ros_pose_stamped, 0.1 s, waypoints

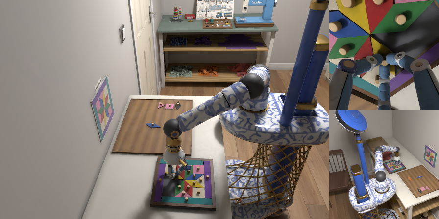R 446 407 834, 1 0 -100, 98 17 1, 7, tips 0 -11 146, 11 6 146, -9 6 146. Base. Camera 377 1150 1717, 10 -80 -59, -99 -9 -5
pose: {position: {x: 0.4458, y: 0.4070, z: 0.8339}, orientation: {x: 0.643, y: 0.766, z: 0.003, w: 0.001}}
gripper: {position: 0.0072}
thumb: {thumb_x: 0.0000, thumb_y: -0.0114, thumb_z: 0.1463}
index: {index_x: 0.0112, index_y: 0.0056, index_z: 0.1461}
middle: {middle_x: -0.0092, middle_y: 0.0059, middle_z: 0.1464}
base: {forward: 0.0000, left: 0.0000, turn_left: 0.000}

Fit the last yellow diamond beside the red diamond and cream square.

pose: {position: {x: 0.4459, y: 0.4072, z: 0.8333}, orientation: {x: 0.645, y: 0.764, z: 0.003, w: 0.001}}
gripper: {position: 0.0117}
thumb: {thumb_x: 0.0000, thumb_y: -0.0141, thumb_z: 0.1464}
index: {index_x: 0.0139, index_y: 0.0070, index_z: 0.1465}
middle: {middle_x: -0.0117, middle_y: 0.0073, middle_z: 0.1469}
base: {forward: -0.0001, left: -0.0004, turn_left: 0.000}
